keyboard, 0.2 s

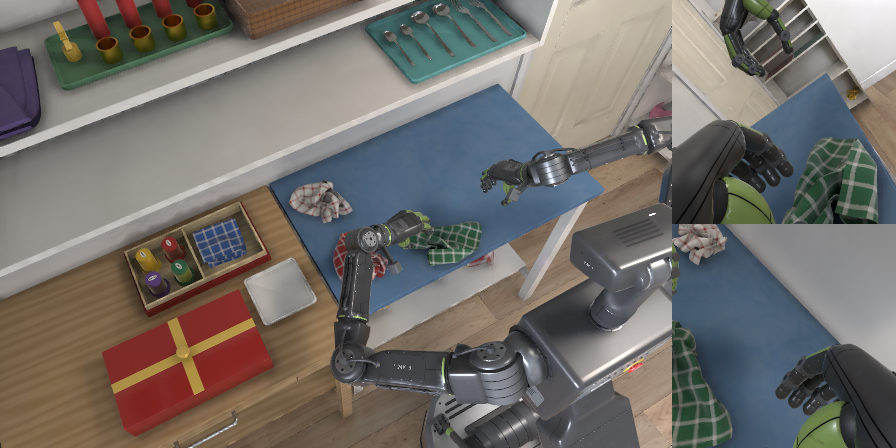R 379 1203 857, 0 100 0, -63 0 78, 45, tips 15 17 124, 21 77 125, 4 77 125, -13 77 122, -27 80 110. L 175 1289 778, 36 91 22, -75 42 -51, 40, tips 15 -20 125, 21 -75 125, 4 -74 125, -13 -75 122, -27 -77 109. Base. Camera 2206, -3 84 54, 100 4 0

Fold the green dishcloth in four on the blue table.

R> x1 L> d7 f22 i2 e6 l4
